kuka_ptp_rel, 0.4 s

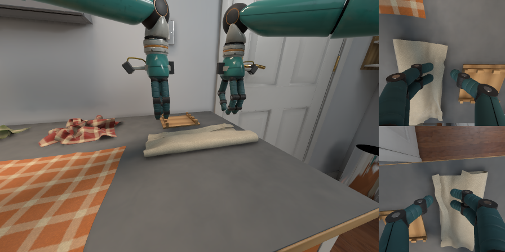R joints 93 58 -55 82 83 -98 -140, 587 -232 257, 0 0 -100, -100 -5 0, 30, tips 0 -24 146, 12 23 146, -12 23 146. L joints 113 28 -76 63 -89 89 63, 581 -19 256, 1 0 -100, 100 6 1, 30, tips 0 24 146, 12 -23 146, -12 -23 146. Torso joints 405. Base. Head -12 20. Camera 190 -19 351, 92 -20 -34, -21 -98 0

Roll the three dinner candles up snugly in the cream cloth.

R: PTP_REL {A1 -0.45, A2 -0.06, A3 0.18, A4 3.25, A5 0.02, A6 -0.22, A7 3.14}
R: GRIP(65.9)
R: SET_thumb({thumb_x 0.0, thumb_y -20.7, thumb_z 0.0})
R: SET_index({index_x 0.0, index_y 20.6, index_z 0.1})
R: SET_middle({middle_x 0.0, middle_y 20.6, middle_z 0.1})
L: PTP_REL {A1 -0.55, A2 2.62, A3 0.16, A4 4.39, A5 0.06, A6 0.04, A7 1.71}
L: GRIP(57.9)
L: SET_thumb({thumb_x 0.0, thumb_y 14.7, thumb_z 0.0})
L: SET_index({index_x 0.0, index_y -14.6, index_z 0.1})
L: SET_middle({middle_x 0.0, middle_y -15.6, middle_z 0.1})
